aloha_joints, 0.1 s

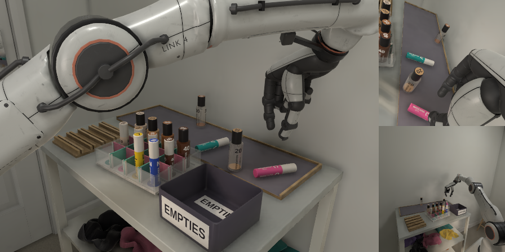R joints 28 50 37 0 112 -116, 728 -197 940, -6 3 -100, 57 82 -1, 18, tips 22 39 176, 22 94 178, 9 61 104, -14 57 93, -30 56 84. Torso joints 348. Base. Camera 115 -455 1200, 71 60 -38, 65 -76 1
[0.482, 0.871, 0.637, 0.006, 1.950, -2.024, 0.13, 0.022, 0.039, 0.176, 0.022, 0.094, 0.178, 0.009, 0.061, 0.104, -0.014, 0.057, 0.093, -0.030, 0.056, 0.084, 0.348, 0.000, 0.000, 0.000]

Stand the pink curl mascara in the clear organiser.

[0.488, 0.901, 0.656, 0.051, 1.846, -2.056, 0.14, 0.022, 0.037, 0.176, 0.022, 0.096, 0.178, 0.009, 0.062, 0.106, -0.014, 0.057, 0.094, -0.030, 0.056, 0.084, 0.348, 0.000, 0.000, 0.000]
